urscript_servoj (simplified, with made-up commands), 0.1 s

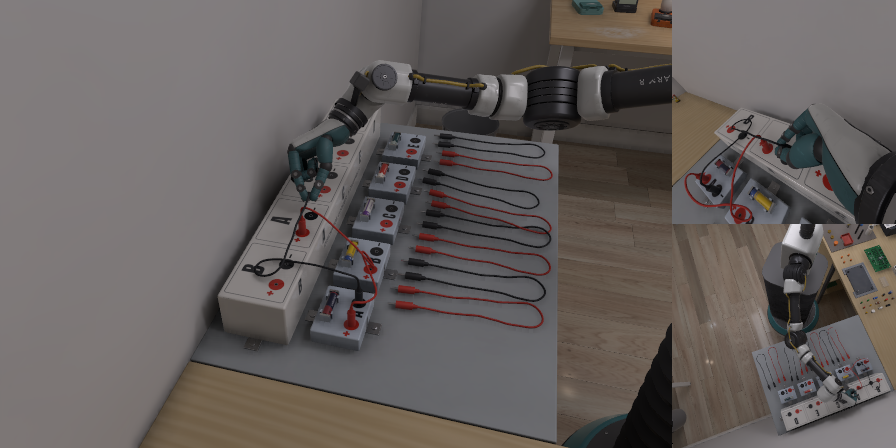R joints 35 58 58 85 -57 16, 560 -605 952, 43 61 -67, 82 -57 0, 0, tips 15 40 124, 17 54 126, 6 45 63, -10 43 56, -22 42 51. Torso joints 314. Base. Camera 981 147 1576, -42 -66 -63, -84 54 -2
servoj([0.6174, 1.0111, 1.0047, 1.4833, -0.9890, 0.2836])
rq_move(255)
set_thumb([0.015, 0.040, 0.124])
set_index([0.017, 0.054, 0.126])
set_middle([0.006, 0.045, 0.063])
set_ring([-0.010, 0.043, 0.056])
set_little([-0.022, 0.042, 0.051])
set_torso([0.314])
set_base([0.000, 0.000, 0.0000])

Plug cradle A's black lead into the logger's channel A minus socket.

servoj([0.5968, 1.0209, 1.0057, 1.5496, -0.9624, 0.3350])
set_thumb([0.016, 0.049, 0.121])
set_index([0.018, 0.045, 0.123])
set_middle([0.006, 0.045, 0.064])
set_ring([-0.011, 0.043, 0.057])
set_base([0.000, 0.000, 0.0001])
